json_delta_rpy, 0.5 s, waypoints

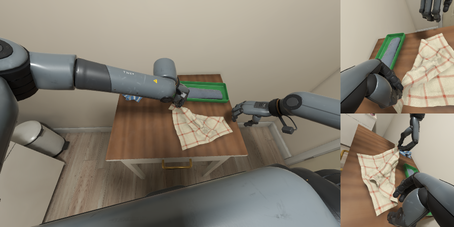R 354 -394 905, 4 2 -100, 72 69 4, 34, tips 17 22 123, 26 72 125, 6 72 124, -15 73 121. L 486 -136 928, -14 18 -97, -54 81 23, 0, tips 17 -44 121, 24 -53 123, 6 -56 123, -13 -52 121. Base. Head -13 56. Camera 119 -16 1437, 54 -12 -83, -22 -98 0

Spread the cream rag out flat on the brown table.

{"right": {"position": {"x": -0.1, "y": -0.4, "z": -0.8}, "thumb": {"thumb_x": 0.1, "thumb_y": -0.2, "thumb_z": 0.0}, "index": {"index_x": -0.4, "index_y": 0.1, "index_z": 0.0}, "middle": {"middle_x": 0.0, "middle_y": 0.1, "middle_z": 0.0}, "ring": {"ring_x": 0.4, "ring_y": 0.1, "ring_z": 0.0}}, "left": {"position": {"x": 48.7, "y": 15.6, "z": 0.0}, "rotation": {"roll": 4.9, "pitch": 3.1, "yaw": -0.1}, "thumb": {"thumb_x": 1.6, "thumb_y": -6.2, "thumb_z": -2.6}, "index": {"index_x": -0.8, "index_y": 4.4, "index_z": -1.5}, "middle": {"middle_x": 0.0, "middle_y": 2.0, "middle_z": -0.9}, "ring": {"ring_x": -0.2, "ring_y": -1.6, "ring_z": 0.0}}, "base": {"forward": -0.4, "left": 0.0, "turn_left": 0.0}}
